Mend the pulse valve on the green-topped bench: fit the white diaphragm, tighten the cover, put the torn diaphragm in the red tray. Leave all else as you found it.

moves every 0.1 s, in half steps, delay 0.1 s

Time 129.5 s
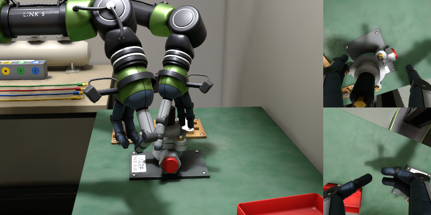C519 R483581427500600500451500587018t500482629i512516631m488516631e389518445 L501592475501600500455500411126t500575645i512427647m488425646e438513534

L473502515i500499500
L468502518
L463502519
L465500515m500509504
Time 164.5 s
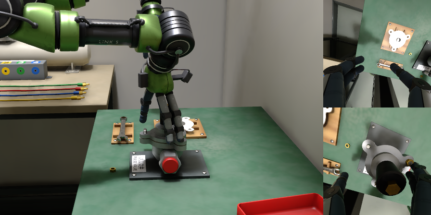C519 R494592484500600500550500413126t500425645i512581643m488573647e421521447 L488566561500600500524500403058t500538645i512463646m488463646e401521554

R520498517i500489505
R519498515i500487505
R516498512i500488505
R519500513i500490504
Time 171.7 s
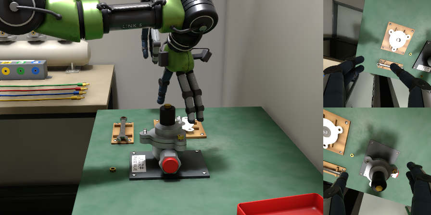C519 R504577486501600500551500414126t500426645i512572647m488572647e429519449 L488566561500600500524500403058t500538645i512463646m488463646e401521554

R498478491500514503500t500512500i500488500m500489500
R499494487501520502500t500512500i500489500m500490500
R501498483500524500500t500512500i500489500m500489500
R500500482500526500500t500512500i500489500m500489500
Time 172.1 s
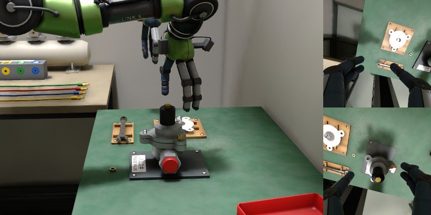C519 R504574484500600500542500409098t500442646i512557647m488558647e428520448 L488566561500600500524500403058t500538645i512463646m488463646e401521554

R500500482500526500500t500512500i500489500m500489500
R498500483500526500500t500512496i500489497m500489498
R498500483500528500500t500512491i500489493m500489494
R498500483500528500500t500513485i500488488m500488489
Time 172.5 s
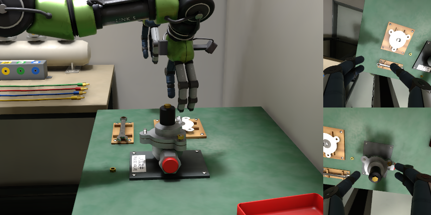C519 R505574481500600500527500404069t500457642i512543644m488543645e425520447 L488566561500600500524500403058t500538645i512463646m488463646e401521554

R501500483499528498500t500512487i500487486m500487485
R501500483499526498500t500511492i500489490m500489489
R500500484500526500500t500511497i500489495m500490494
R500498484500526500500t500510499i500490498m500490498
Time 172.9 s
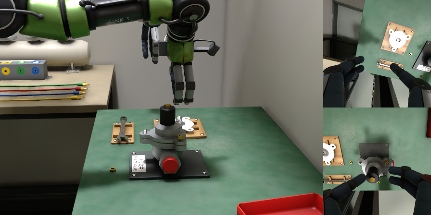C519 R505575478500600500512500401040t500471630i512528631m488529631e422521446 L488566561500600500524500403058t500538645i512463646m488463646e401521554

R500498484500528500500t500503499i500495499m500494499
R498498483500528500500t500504498i500497499
R498500483500528500500t500503500i500497500m500497500
R500502484500526500500t500504500i500495500m500495500
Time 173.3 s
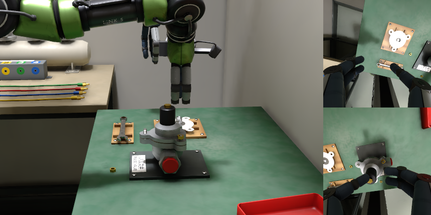C519 R505574476499600500495500400028t500478629i512522630m488523630e419521446 L488566561500600500524500403058t500538645i512463646m488463646e401521554

R500502484499526498500t500504501
R501502486499526498500t500502500i500499500m500499500
R499504487499526498500t500506497i500496498m500496498
R498504489502528499500t500502499i500499500m500499500
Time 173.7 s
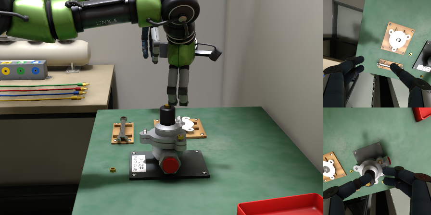C519 R506575473500600500480500402020t500482629i512519630m488519630e416521445 L488566561500600500524500403058t500538645i512463646m488463646e401521554

R498510489502524499500t500504498i500496499m500496499
R499522487500516500500t500498502i500500501m500500501
R501534489500508500500
R499542493
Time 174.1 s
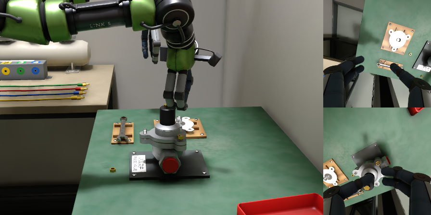C519 R506578471500600500469500405017t500483629i512517630m488517630e415521445 L488566561500600500524500403058t500538645i512463646m488463646e401521554

R500548497
R499554498
R498552501
R497542500
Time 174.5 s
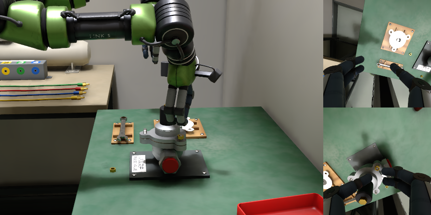C519 R506587471500600500469500405018t500482629i512517630m488517630e415521445 L488566561500600500524500403058t500538645i512463646m488463646e401521554

R497532500
R497526500
R498522501
R500518500
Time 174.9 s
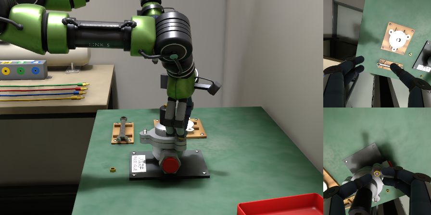C519 R506593471500600500468500405018t500482629i512517630m488517630e416521445 L488566561500600500524500403058t500538645i512463646m488463646e401521554

hold
R499504498
hold
R497500500
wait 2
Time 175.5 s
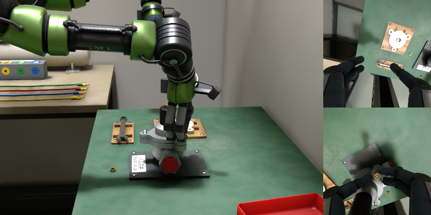C519 R506594471500600500469500405018t500482629i512517630m488517630e416521445 L488566561500600500524500403058t500538645i512463646m488463646e401521554

R498500501500498500500
R498498501500494500500t500504500i500496500m500496500
Rt500505500m500495500
Rt500505500i500495500
Rt500505500i500495500m500495500
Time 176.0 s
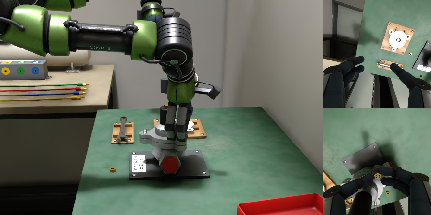C519 R506594471500600500471500404010t500486630i512514630m488514630e417521445 L488566561500600500524500403058t500538645i512463646m488463646e401521554

Rt500505500i500495500m500495500
Rt500505500i500495500m500495500
Rt500500499i500495500m500495500
Rt500499499i500495500m500495500
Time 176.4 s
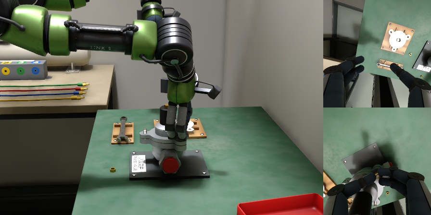C519 R506594471500600500471500404002t500490630i512508631m488509631e417521445 L488566561500600500524500403058t500538645i512463646m488463646e401521554

Rt500503498i500499499m500499499
Rt500506497i500499498m500498498
hold
Rt500503499i500499499
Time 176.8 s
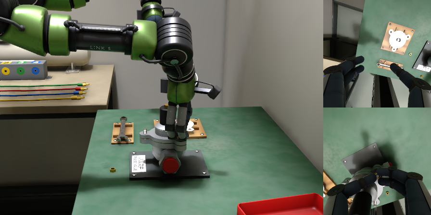C519 R506594471500600500471500404000t500492628i512508630m488508631e417521445 L488566561500600500524500403058t500538645i512463646m488463646e401521554

Rt500502499i500498499
R499498498t500503499m500497498
Ri500497499
R499496498
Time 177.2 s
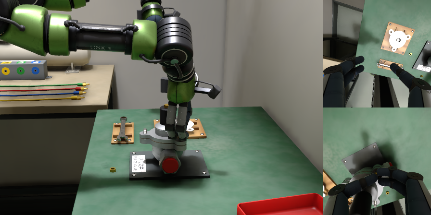C519 R506594471500600500471500404000t500492628i512508630m488508631e417521445 L488566561500600500524500403058t500538645i512463646m488463646e401521554

Rt500504498i500496498m500496498
R499496498t500505497m500495497
R499494498
R499492498t500507496i500495497
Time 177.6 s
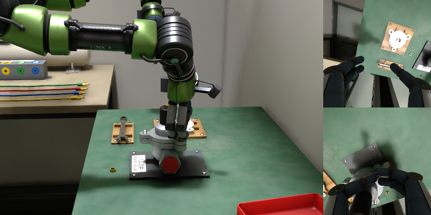C519 R506593471500600500471500404000t500492628i512507630m488508631e417521445 L488566561500600500524500403058t500538645i512463646m488463646e401521554

R499490498
R497488500
R497484500
R497480500
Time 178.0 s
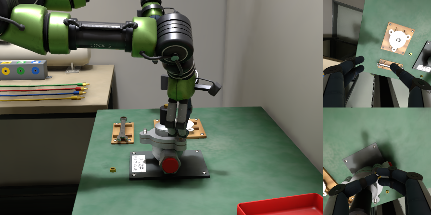C519 R506592471500600500471500404000t500492628i512508630m488508631e416521445 L488566561500600500524500403058t500538645i512463646m488463646e401521554

R497478500
R497482500
hold
hold
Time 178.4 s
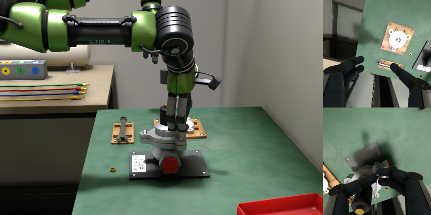C519 R506589471500600500471500404000t500492628i512508630m488508631e416521445 L488566561500600500524500403058t500538645i512463646m488463646e401521554

hold
R512496465
R526496432
R536496408
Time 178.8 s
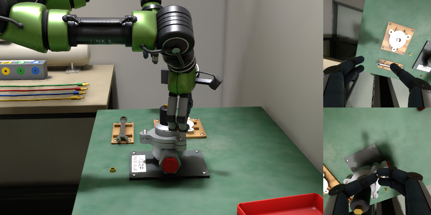C519 R508588467500600500471500404000t500492628i512508630m488508631e417521445 L488566561500600500524500403058t500538645i512463646m488463646e401521554

R536502405
R531526420
R523554441
R511582467
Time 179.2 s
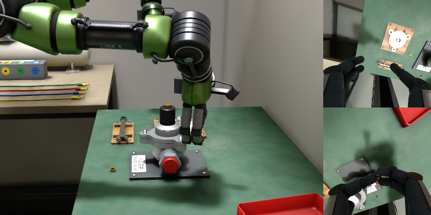C519 R514592453500600501471501404000t500492628i512508630m488508631e424520443 L488566561500600500524500403058t500538645i512463646m488463646e401521554

R504596486
R499600496t500508495i500494496m500494497
R497596500t500509494i500493495m500493496
R497570500i500492495
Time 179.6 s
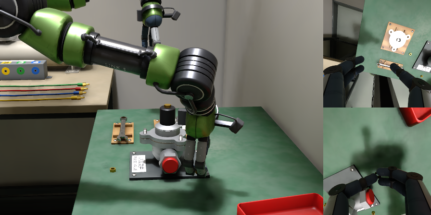C519 R515609451500600500471500404000t500492628i512508630m488508631e431519442 L488566561500600500524500403058t500538645i512463646m488463646e401521554

R497544500t500510494
R500524500
R497516500t500506496i500495497m500495498
Rt500502499i500498499m500498499
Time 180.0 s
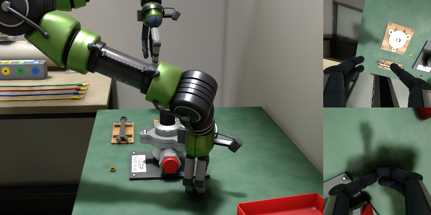C519 R515615451500600500471500404000t500492628i512508630m488508631e434518442 L488566561500600500524500403058t500538645i512463646m488463646e401521554

Rt500499500i500501500m500501500
R500500500t500497500i500502500m500502500
Rt500496500i500504500m500504500
Rt500495500i500505500m500505500
